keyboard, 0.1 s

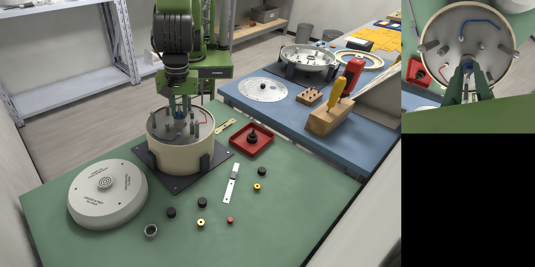R -62 433 581, 0 100 0, -100 0 1, 22. Base. Camera 585, 0 66 75, 100 0 0

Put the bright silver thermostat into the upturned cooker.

> d1 f1 x12
